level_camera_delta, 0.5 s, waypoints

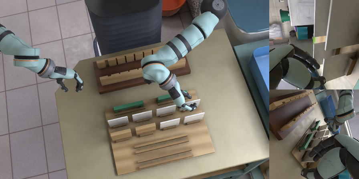R -273 1066 462, 5 94 -34, 99 0 14, 26, tips 13 20 105, 18 58 106, 4 59 105. L 142 1141 436, 68 72 15, -22 0 97, 18, tips 13 -25 104, 17 -55 105, 3 -57 105. Base. Camera 1232, -5 92 39, 100 5 0

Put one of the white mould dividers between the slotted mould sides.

R500500500500500500501t500499501i500500500m500500500 L500522500500500500486t500495498i500505499m500503499 B500500500
